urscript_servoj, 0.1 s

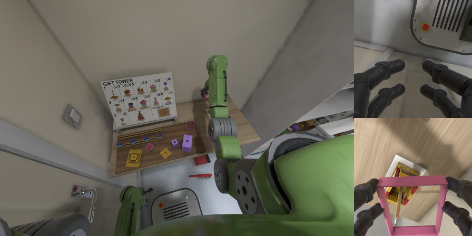R joints 15 20 56 45 113 146 72, 600 -369 1080, 10 -17 -98, 86 51 0, 79, tips 18 -49 147, 18 47 147, -18 47 147, -18 -48 147. L joints -4 -43 16 97 24 -83 39, 196 190 691, 0 0 -100, -98 -20 0, 21, tips 18 18 146, 18 -18 147, -18 -18 147, -18 18 147. Torso joints 782. Base. Head -14 53. Camera 104 -18 1620, 58 -14 -80, -24 -97 0
servoj([0.2564, 0.3431, 0.9820, 0.7785, 1.9671, 2.5542, 1.2635]) # right
rq_move(95) # right
set_thumb([0.018, -0.049, 0.147]) # right
set_index([0.018, 0.047, 0.147]) # right
set_middle([-0.018, 0.047, 0.147]) # right
set_ring([-0.018, -0.048, 0.147]) # right
servoj([-0.0656, -0.7576, 0.2843, 1.6977, 0.4134, -1.4480, 0.6816]) # left
rq_move(214) # left
set_thumb([0.018, 0.018, 0.146]) # left
set_index([0.018, -0.018, 0.147]) # left
set_middle([-0.018, -0.018, 0.147]) # left
set_ring([-0.018, 0.018, 0.147]) # left
set_torso([0.782])
set_base([0.000, 0.000, 0.0000])
set_head([-0.2425, 0.9296])

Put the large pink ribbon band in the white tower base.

servoj([0.2825, 0.4530, 0.8889, 0.7444, 1.9401, 2.5550, 1.3960]) # right
rq_move(125) # right
set_thumb([0.018, -0.035, 0.146]) # right
set_index([0.018, 0.025, 0.145]) # right
set_middle([-0.018, 0.026, 0.145]) # right
set_ring([-0.018, -0.025, 0.145]) # right
rq_move(213) # left
set_base([0.000, 0.000, 0.0001])
